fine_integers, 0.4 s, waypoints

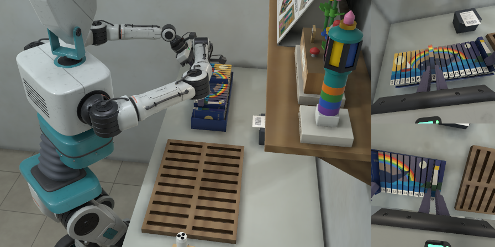R 564 -75 122, 0 -2 -100, -74 -67 1, 14. L 703 56 126, 42 -46 -78, -75 -67 -1, 14. Base. Camera -421 -1214 1191, 49 62 -62, 78 -63 -1
56423,-7453,12194,28574,-12708,83,1415,70293,5610,12647,25028,-11240,8748,1402,0,0,0

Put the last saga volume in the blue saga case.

56436,-7472,11268,28599,-12719,-62,2915,70257,5538,11877,25079,-11243,8675,2902,-1,-2,-1
